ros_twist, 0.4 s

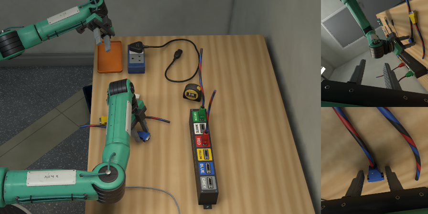R 684 -261 16, 16 -33 -93, 91 42 1, 47. L 725 30 219, -46 -89 -7, 59 -24 -77, 40. Camera 27 -1163 1429, 42 51 -75, 79 -62 2

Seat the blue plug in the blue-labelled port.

right_twist: {linear: {x: 0.002, y: 0.001, z: -0.001}, angular: {x: 0.00, y: 0.00, z: 0.00}}
right_gripper: {position: 0.017}
left_twist: {linear: {x: 0.000, y: 0.000, z: 0.000}, angular: {x: 0.00, y: 0.00, z: 0.00}}
left_gripper: {position: 0.040}
